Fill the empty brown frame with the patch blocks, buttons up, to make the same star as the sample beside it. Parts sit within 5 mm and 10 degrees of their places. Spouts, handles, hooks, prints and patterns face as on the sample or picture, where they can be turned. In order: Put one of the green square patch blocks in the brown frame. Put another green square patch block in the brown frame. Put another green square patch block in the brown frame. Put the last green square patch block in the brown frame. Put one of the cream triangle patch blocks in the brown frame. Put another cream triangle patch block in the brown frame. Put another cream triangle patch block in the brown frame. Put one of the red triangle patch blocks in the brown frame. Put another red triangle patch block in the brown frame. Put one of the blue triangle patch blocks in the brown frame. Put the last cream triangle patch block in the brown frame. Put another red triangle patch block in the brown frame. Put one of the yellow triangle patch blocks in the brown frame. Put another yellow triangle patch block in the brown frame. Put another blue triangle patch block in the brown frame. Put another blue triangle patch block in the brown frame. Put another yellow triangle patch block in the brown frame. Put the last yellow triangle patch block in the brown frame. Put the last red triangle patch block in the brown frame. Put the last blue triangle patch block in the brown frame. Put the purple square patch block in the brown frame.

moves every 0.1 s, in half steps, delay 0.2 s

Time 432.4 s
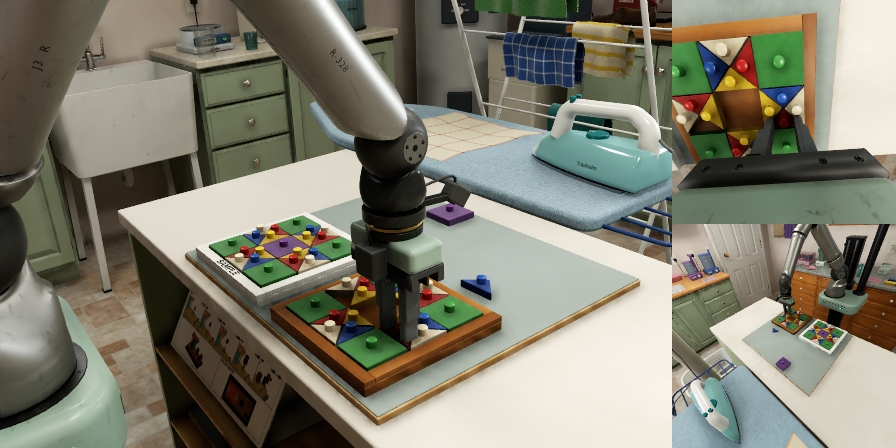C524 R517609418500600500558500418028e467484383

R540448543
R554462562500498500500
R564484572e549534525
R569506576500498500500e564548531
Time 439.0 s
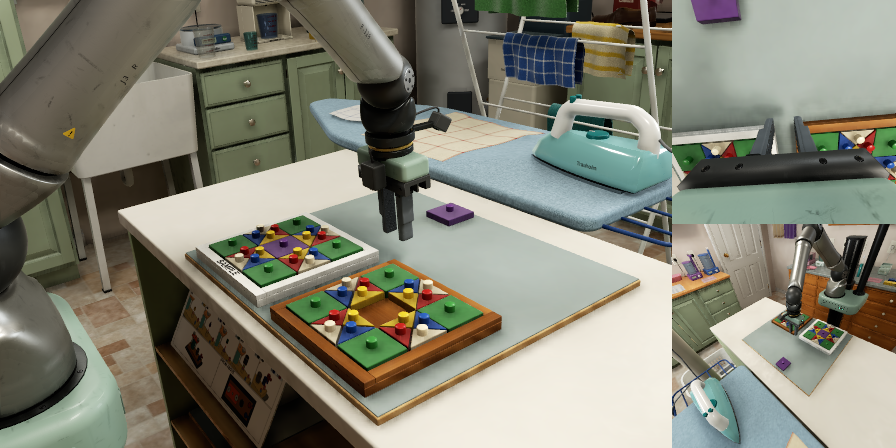C524 R525605482505600504557500418028e479498415

R560500594503500495500e525568564
R560500594503500495500e520574567
R557504591503500495500e517580570
R553510582503500495500e511584569
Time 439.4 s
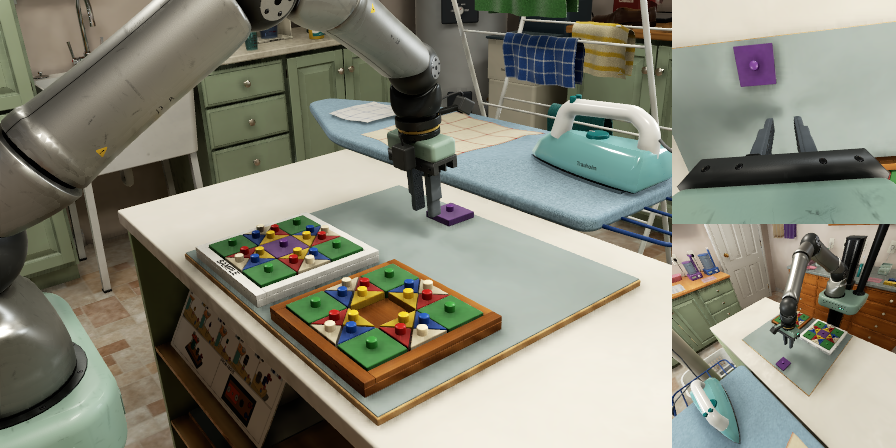C524 R538605503508599506556500417028e485514430

R538514559e503570552
R524514537501500496500e502550533
R512506518e500524515
Re497504503
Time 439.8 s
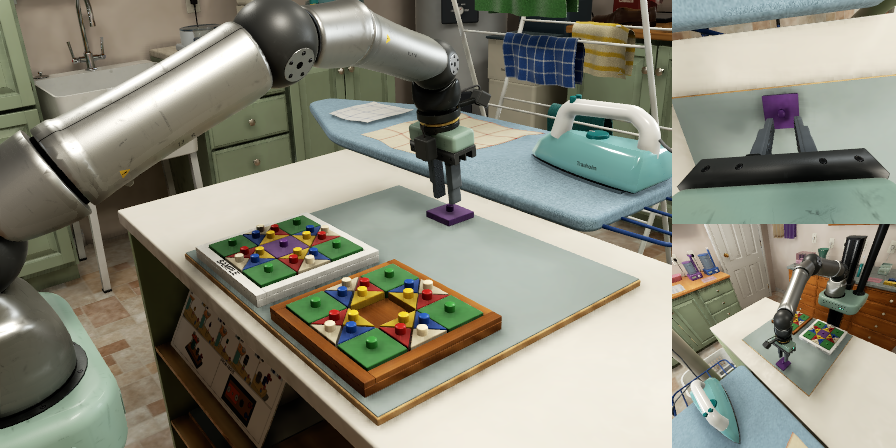C524 R546608516511599507556500417028e487530442

hold
hold
R502512500502502499500
R502522500
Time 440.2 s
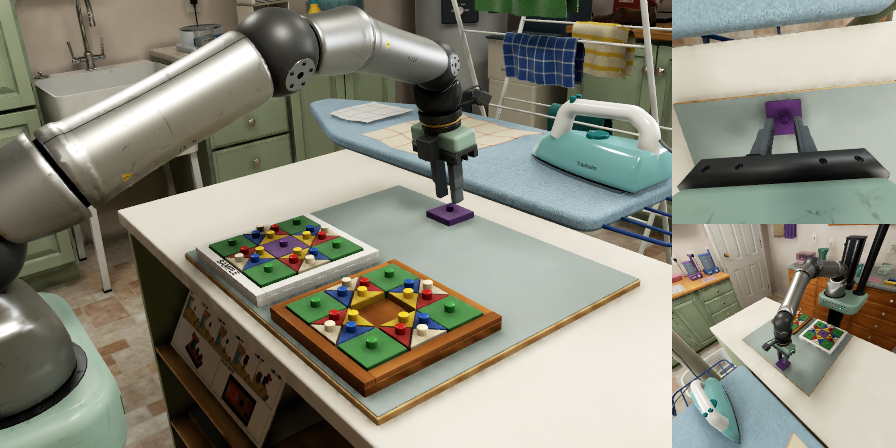C524 R546608517511599507556500417028e486530442

R500524498
R500518500
R500508500
hold
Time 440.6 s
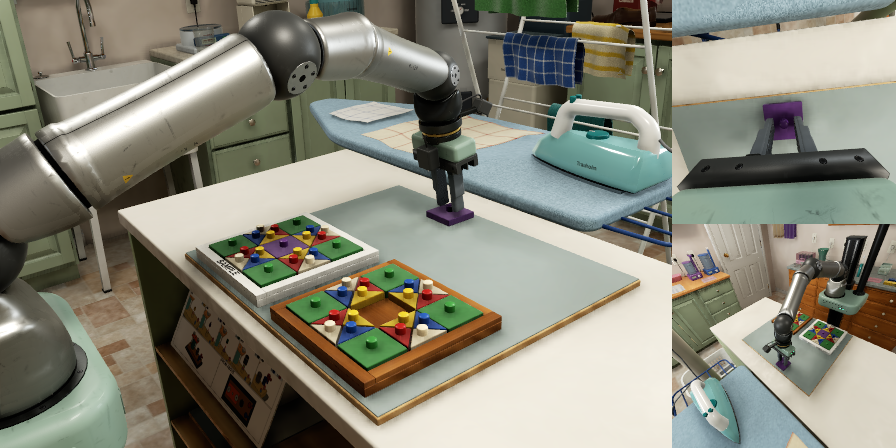C524 R547613517512599508556500417028e487531442

R500500500500500500472
R500500500
hold
hold
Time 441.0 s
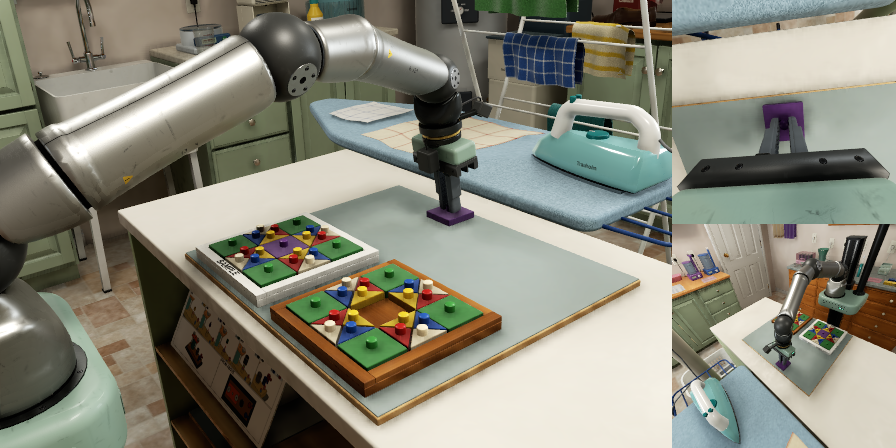C524 R547613517512599508556500417012e487532442

R500498500
R499486498
R496472491
R488456468
R478448443
R467458419500498500500
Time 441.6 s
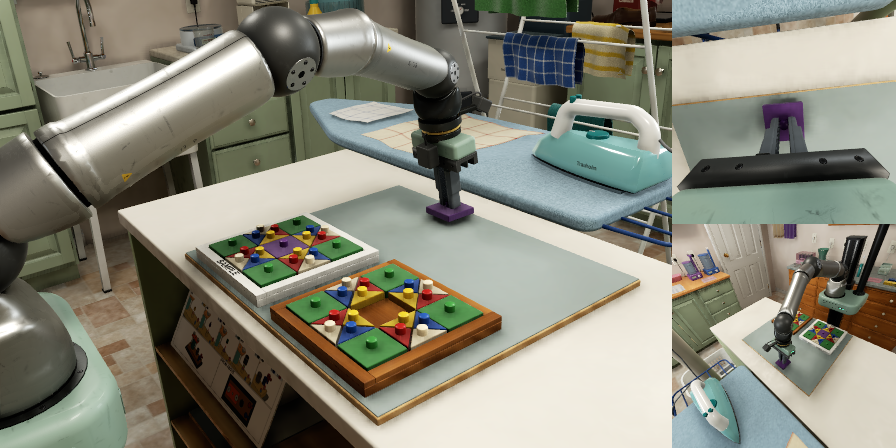C524 R546609515512599508556500417012e486525439

R460480405
R458494398e484424419
R458498398
R460500399
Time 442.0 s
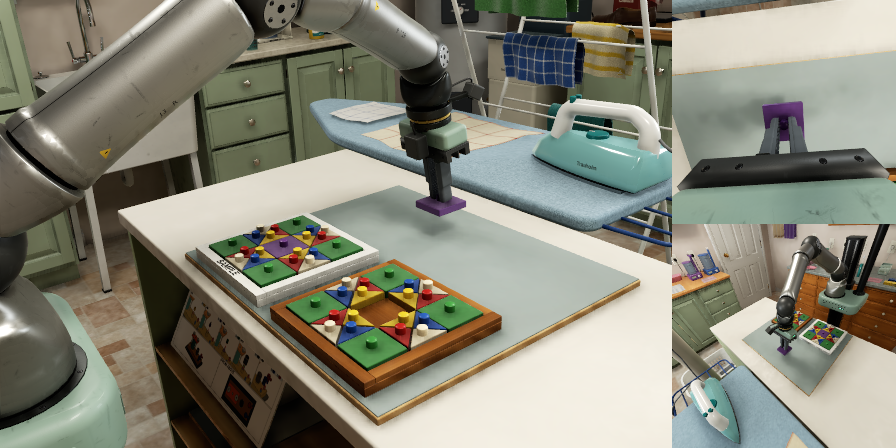C524 R539601497513599509556500417012e483505422

R458500400
R458500398
R460500399498498501500
R460500399
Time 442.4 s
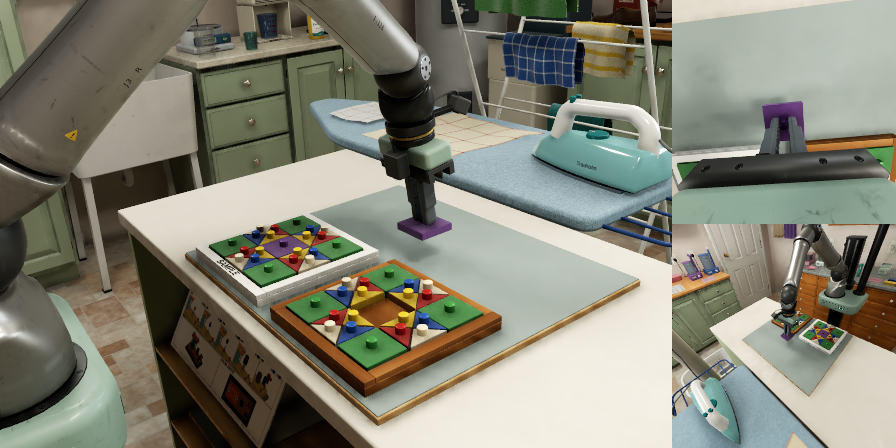C524 R529601474512599509557500417012e475492407

R459500401500500502500
R459500401e459466442
R461500403
R466502415
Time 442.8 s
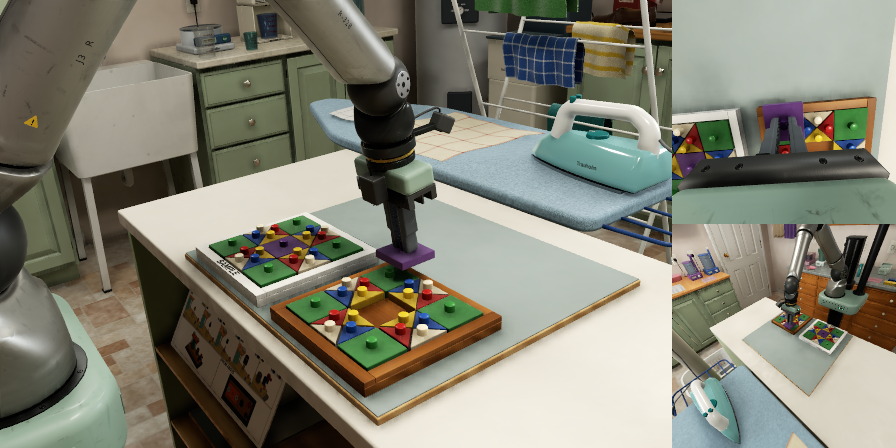C524 R521601452512599508557500418012e466483395

R472506433
R484508459
R492508482
R497506495
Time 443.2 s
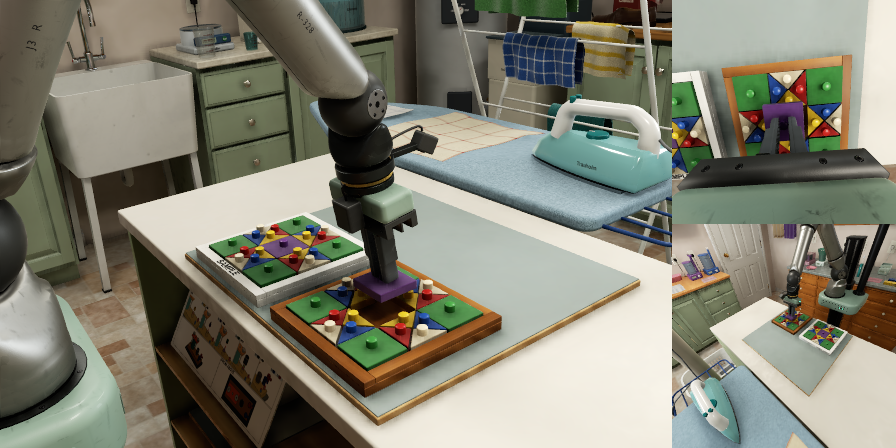C524 R514602434512599508557500418012e459479388

R500502498500498500500
hold
hold
R500512502
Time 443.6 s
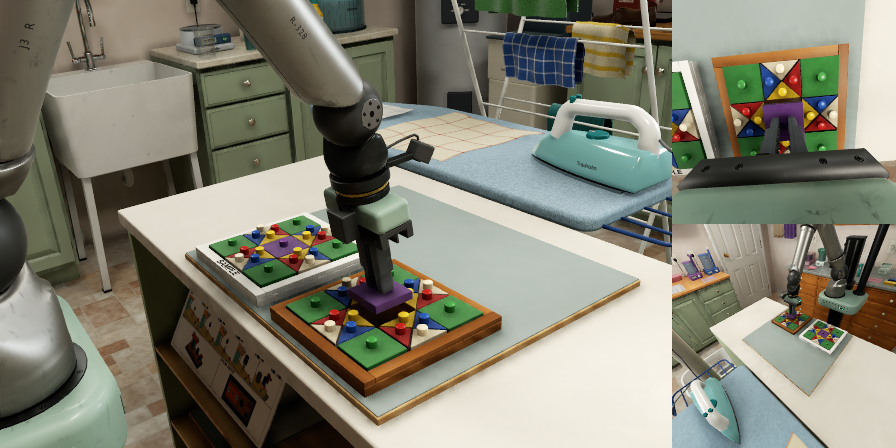C524 R513603433511599508558500418012e459479388

R500524502500502500500
R500526500
R500524500
R500518498
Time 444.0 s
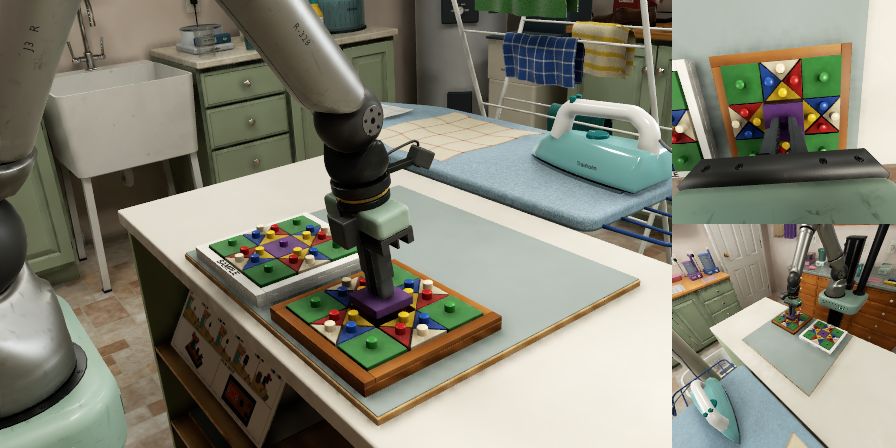C524 R513606433511599508557500418012e462481389

R500512500
hold
hold
hold
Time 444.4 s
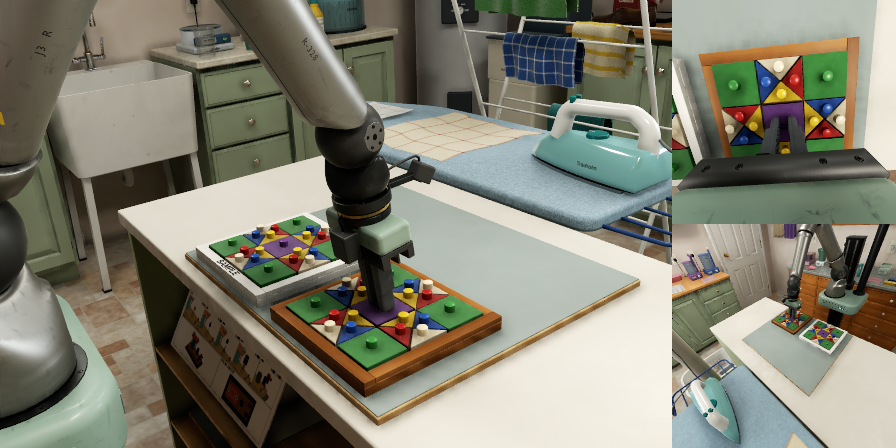C524 R513610433512599508557500418012e464482390

R502500500500500500516
hold
hold
hold
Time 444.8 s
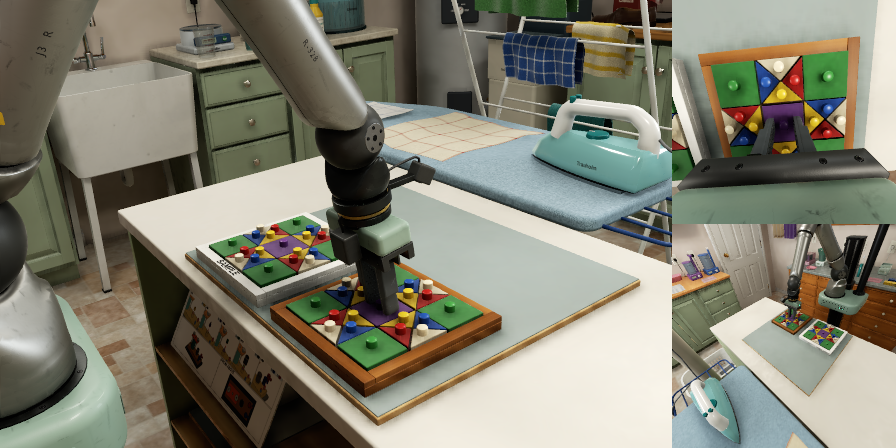C524 R513610433512599508557500418028e464482390

R500492500
R500480500
R497458497500500500540
R491436496500500500540
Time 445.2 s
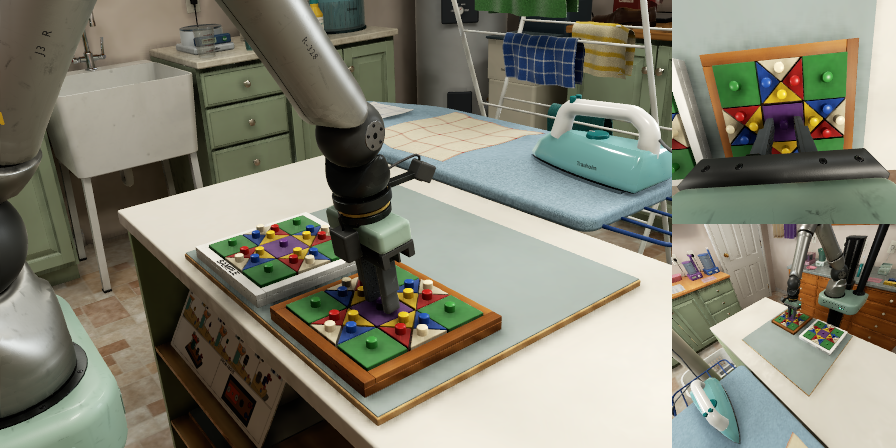C524 R513608433512599508557500418028e463481389

R483422494500500500540
R476418490500500500540
R470422488500500502534
R470432488
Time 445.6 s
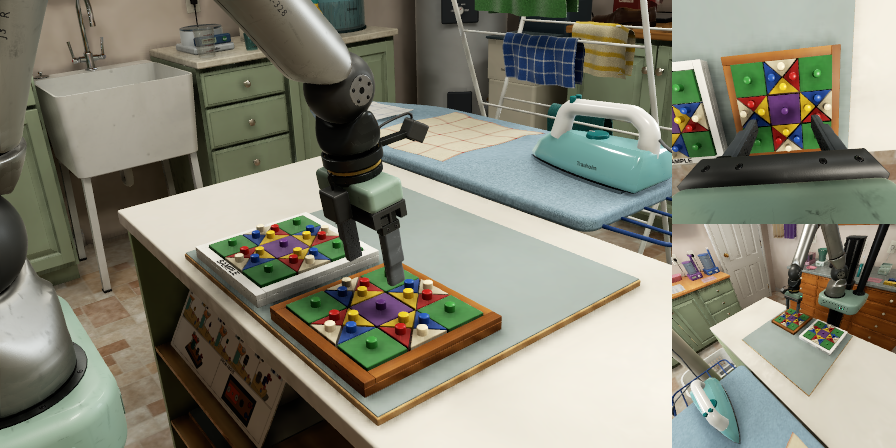C524 R510592432512599508557500418106e448474387

R475450492
R483472494
R491492496500500500500
hold
